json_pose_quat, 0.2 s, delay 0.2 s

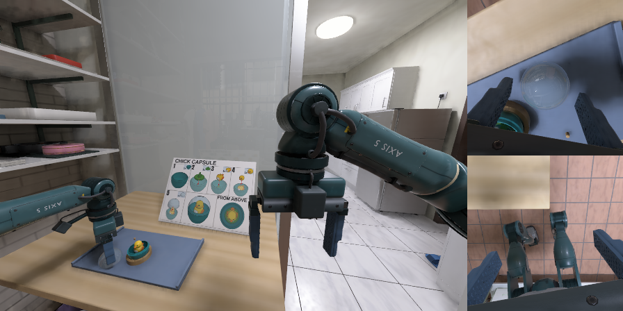R 337 -102 1058, 0 0 -100, 0 -100 0, 110. L 554 377 862, 0 0 -100, 76 65 0, 75. Base. Camera 122 -2 1248, 98 -2 -19, -2 -100 0
{"right": {"position": [0.337, -0.102, 1.058], "rotation": [0.000, -1.000, 0.000, 0.000], "gripper": 0.110}, "left": {"position": [0.554, 0.377, 0.862], "rotation": [0.001, 0.419, 0.908, -0.001], "gripper": 0.075}, "base": [0.000, 0.000, 0.000]}

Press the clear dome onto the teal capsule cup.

{"left": {"position": [0.554, 0.377, 0.844], "rotation": [0.002, 0.419, 0.908, 0.000]}}
